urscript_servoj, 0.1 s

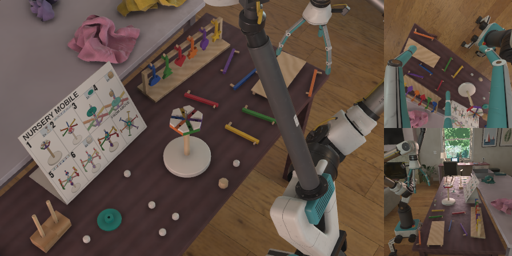R joints 61 143 -14 99 -42 110 84, 320 -437 330, 0 0 -100, 0 100 0, 175, tips 0 -96 200, 83 48 200, -83 48 200. Torso joints 76. Base. Camera 2 836 1574, 31 -52 -79, -87 -50 -1
servoj([1.0733, 2.4875, -0.2500, 1.7315, -0.7285, 1.9276, 1.4682])
rq_move(0)
set_thumb([0.000, -0.096, 0.200])
set_index([0.083, 0.048, 0.200])
set_middle([-0.083, 0.048, 0.200])
set_torso([0.076])
set_base([0.000, 0.000, 0.0000])

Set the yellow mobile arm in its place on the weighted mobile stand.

servoj([1.0319, 2.4247, -0.2045, 1.8669, -0.7314, 1.8136, 1.6535])
set_base([0.000, 0.000, -0.0001])
